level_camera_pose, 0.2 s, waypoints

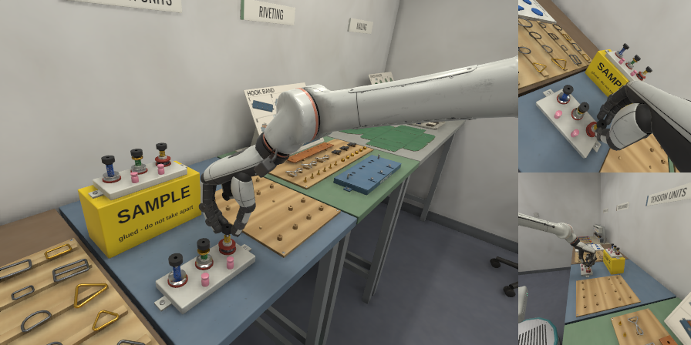R -50 364 508, 0 100 2, -89 -1 45, 16, tips 21 48 176, 33 86 177, 9 85 178, -14 61 79, -31 60 72. Camera 441, 2 42 91, 100 -5 0
R488591377500600502411499545016t500500500i500500500m500500500r500500500l500500500

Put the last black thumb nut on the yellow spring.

R487592377500600502412499548001t500512496i499496499m500493497l501500500
